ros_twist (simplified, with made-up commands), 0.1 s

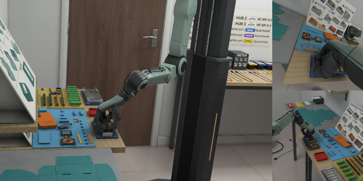R 541 123 32, 6 15 -99, 76 -65 -5, 0, tips 22 45 129, 25 67 131, 8 53 82, -13 49 73. Camera 1319 1510 705, -53 -80 -29, -85 53 9

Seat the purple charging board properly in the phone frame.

twist: {linear: {x: -0.002, y: 0.002, z: 0.018}, angular: {x: -0.10, y: 0.03, z: 0.00}}
gripper: {position: 0.000}
thumb: {thumb_x: 0.000, thumb_y: 0.000, thumb_z: 0.000}
index: {index_x: 0.000, index_y: 0.000, index_z: 0.000}
middle: {middle_x: 0.005, middle_y: 0.000, middle_z: -0.010}
ring: {ring_x: 0.000, ring_y: 0.007, ring_z: -0.015}
